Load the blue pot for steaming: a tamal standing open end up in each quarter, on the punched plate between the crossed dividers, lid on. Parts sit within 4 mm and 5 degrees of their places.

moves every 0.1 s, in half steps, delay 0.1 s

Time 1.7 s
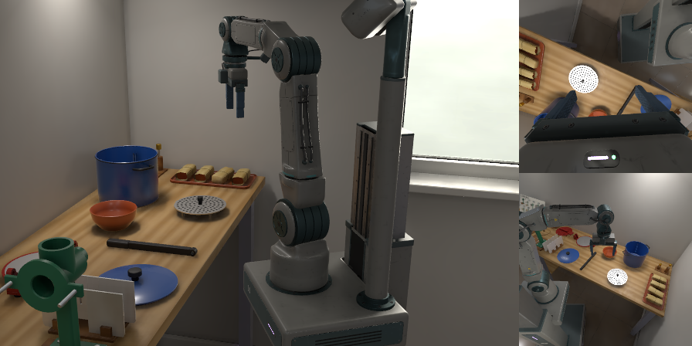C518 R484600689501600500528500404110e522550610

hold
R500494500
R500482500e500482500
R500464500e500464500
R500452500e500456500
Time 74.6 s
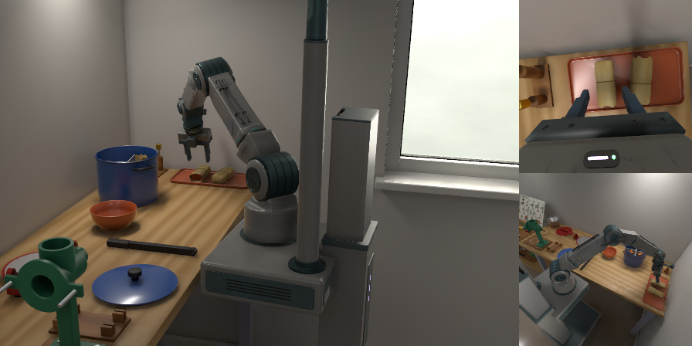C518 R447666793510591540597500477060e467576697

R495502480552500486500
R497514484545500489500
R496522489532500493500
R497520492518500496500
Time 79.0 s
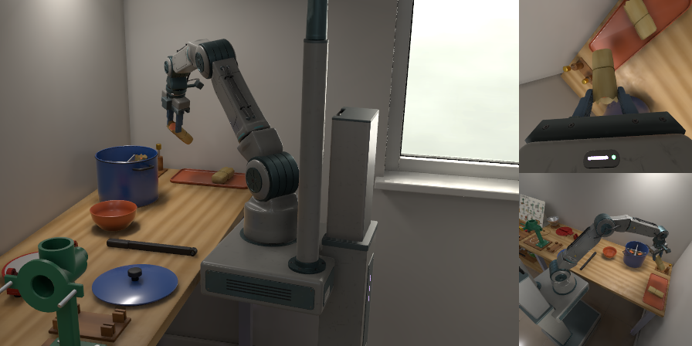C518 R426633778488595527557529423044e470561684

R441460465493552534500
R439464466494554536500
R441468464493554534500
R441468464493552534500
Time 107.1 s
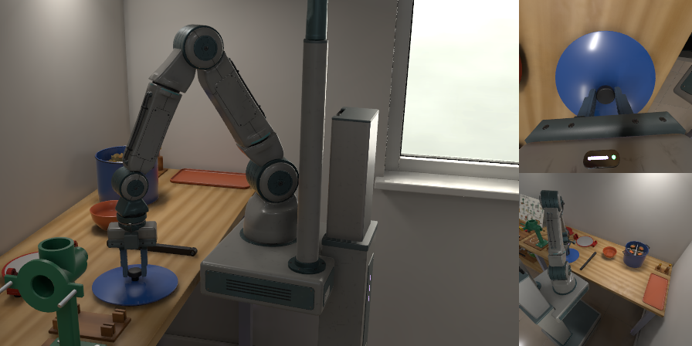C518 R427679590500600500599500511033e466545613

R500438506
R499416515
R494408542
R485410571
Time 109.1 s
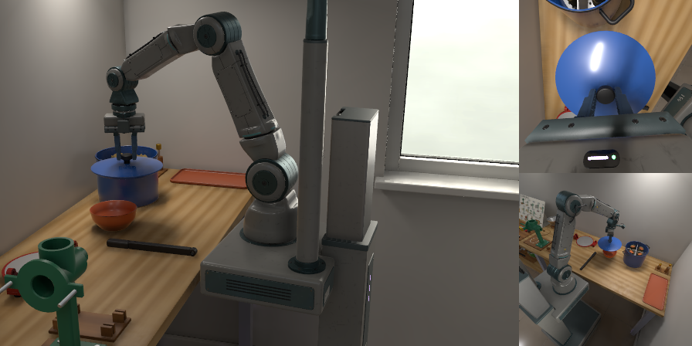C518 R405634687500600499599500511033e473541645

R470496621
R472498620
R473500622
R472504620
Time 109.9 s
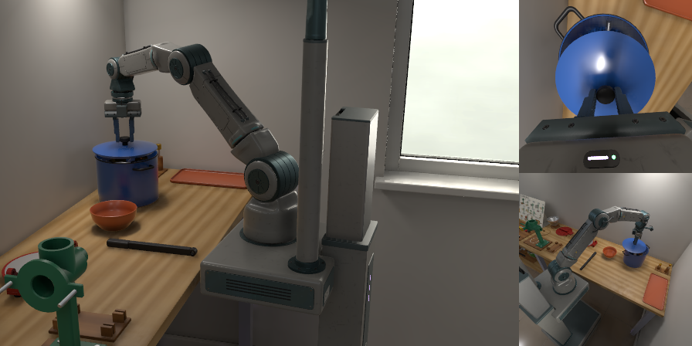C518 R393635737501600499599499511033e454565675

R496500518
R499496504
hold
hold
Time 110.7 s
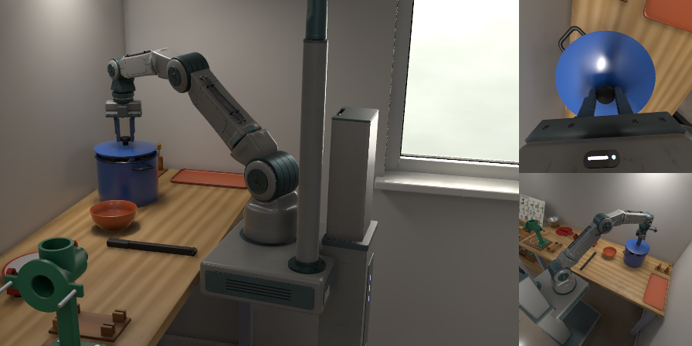C518 R393637743500600500599500511033e452570678

R502512499
R502510499
R500508500
R500506500
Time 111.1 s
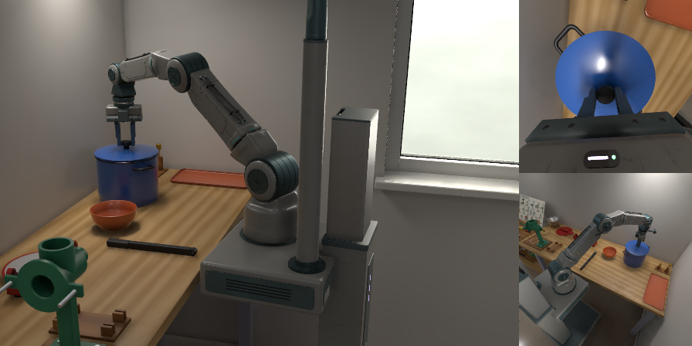C518 R393640743501600501599499511033e452570678

R500504500
hold
hold
R500498500
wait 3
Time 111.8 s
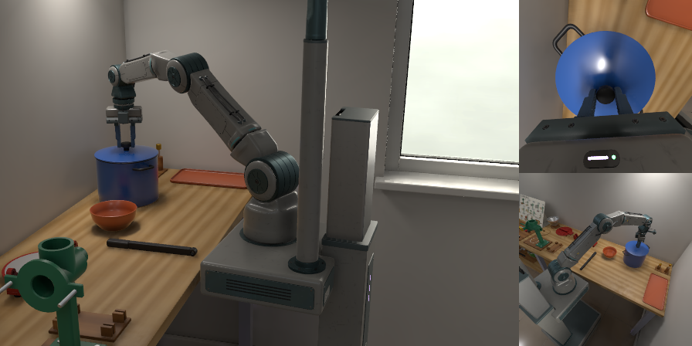C518 R393642743501600501599499511033e452570679

R500500500500500500527
hold
hold
hold
R500496500
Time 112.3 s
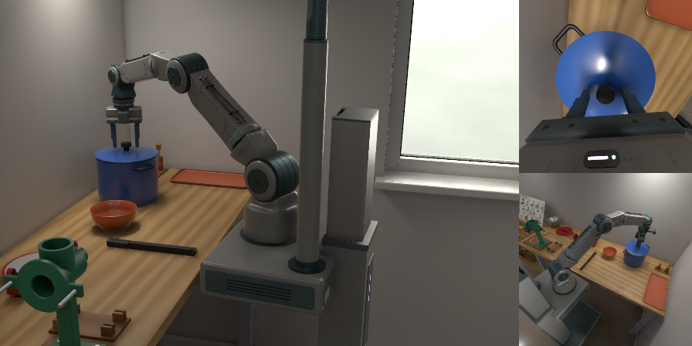C518 R393641743501600501599499511060e452570679

R502486499
R501468497500500500508
R501446497
R506428494500500500512
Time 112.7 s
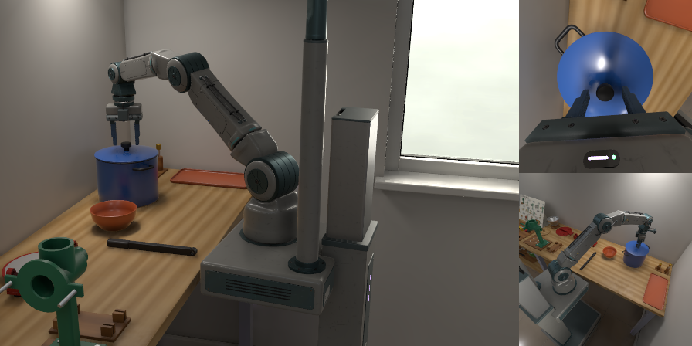C518 R393638743501600501599499511065e452569678

R517418483
R531422472499500498506
R540440463
R542464462
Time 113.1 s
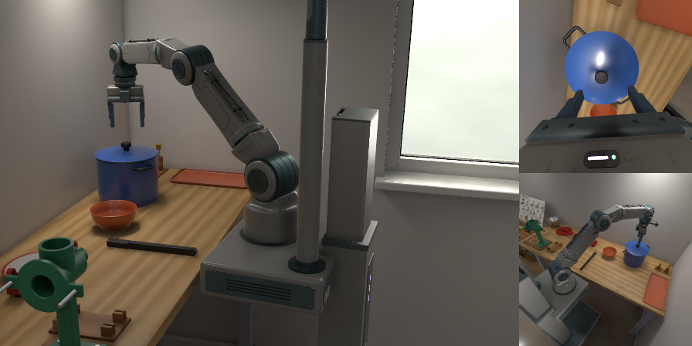C518 R397622739501600501599499511083e456563675

R534482469
R521492480
hold
R502500499500500500503
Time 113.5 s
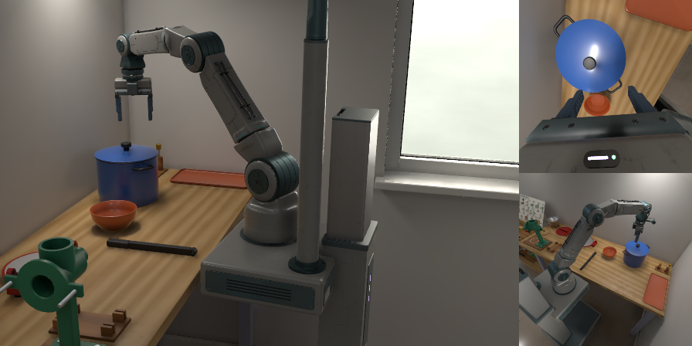C518 R404617733501600500599499511083e463554668

R500500500
hold
hold
hold
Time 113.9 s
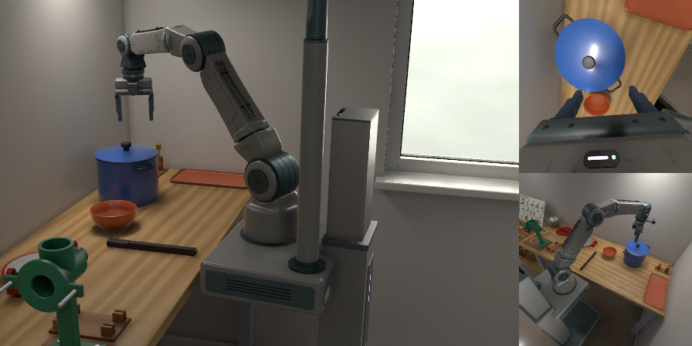C518 R404617733501600501599499511086e463554668

hold
hold
hold
hold
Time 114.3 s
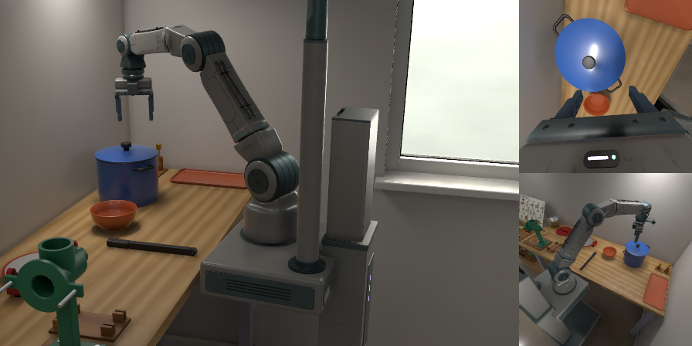C518 R404617733501600500599499511086e463554668

hold
hold
hold
hold
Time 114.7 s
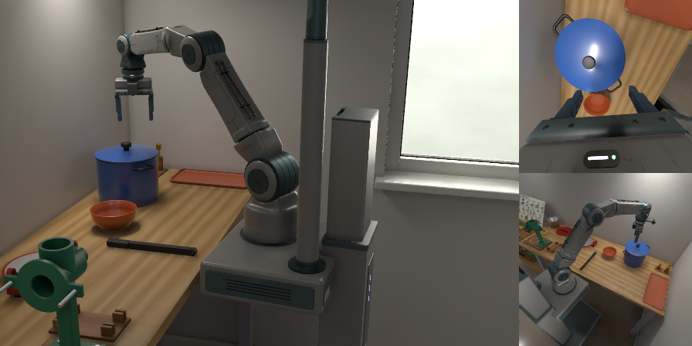C518 R404617733501600500599499511086e463554668

done
